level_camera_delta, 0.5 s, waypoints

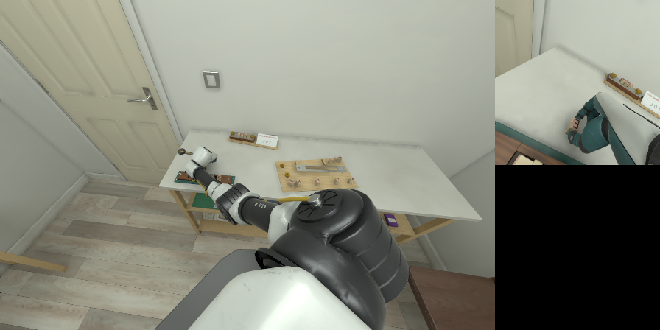R -230 696 610, -20 98 4, 14 -1 99, 10, tips 15 29 125, 15 63 126, 6 45 63, -10 43 56, -22 42 51. Base. Head -46 48. Camera 720, 0 75 66, 100 0 0

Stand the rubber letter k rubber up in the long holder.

R500500500500500500512t500493500i500508500m500500507r500498505l501497505 B500500500 E501500
